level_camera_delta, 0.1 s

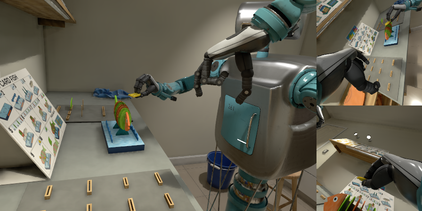R -70 175 790, -53 35 -77, -28 -93 -23, 0, tips 14 28 125, 20 41 116, 5 43 114. L 134 82 403, 0 100 1, 92 1 -38, 44, tips 15 -6 121, 15 -87 122, 6 -44 74. Base. Camera 399, 3 28 96, 100 -9 0

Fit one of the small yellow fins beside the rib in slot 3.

R509526504497517508500t500502500i500500500m500499499 L500500500500500500501t500500500i500500500m500500499 B500500500
